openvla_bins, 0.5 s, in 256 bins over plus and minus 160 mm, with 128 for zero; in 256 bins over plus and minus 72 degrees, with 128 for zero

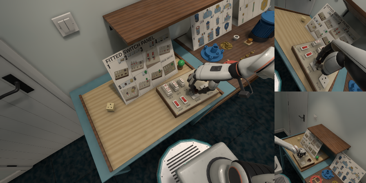R 321 -8 664, 6 50 86, -84 -44 31, 13, tips 21 49 176, 34 83 178, 8 84 178, -15 61 79, -31 59 72. Base. Camera 701, -9 -51 -85

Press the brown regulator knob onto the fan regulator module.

128 130 132 128 128 128 1 128 128 128 128 128 128 128 128 128 128 128 128 128 128 128 128 128 128
